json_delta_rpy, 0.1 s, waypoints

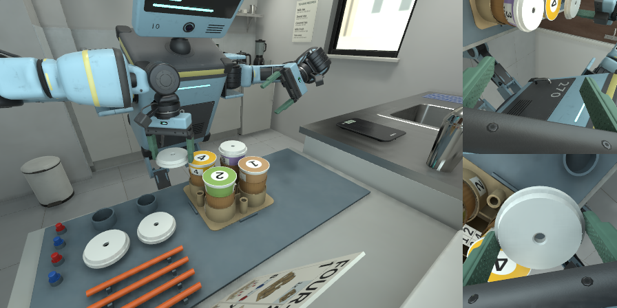R 378 -161 163, 0 0 -100, -68 -73 0, 93. L 381 206 276, -16 -83 -54, -23 -50 84, 97. Base. Camera 883 -322 446, -71 51 -48, 58 82 1

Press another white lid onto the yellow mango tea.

{"right": {"position": {"x": 7.8, "y": 49.2, "z": 6.6}, "rotation": {"roll": 0.4, "pitch": -0.3, "yaw": 0.0}, "grip": 0.74}, "left": {"position": {"x": 0.0, "y": -0.9, "z": 0.4}, "rotation": {"roll": 0.7, "pitch": -0.2, "yaw": 0.2}}, "base": {"forward": 0.2, "left": 0.2, "turn_left": 0.0}}
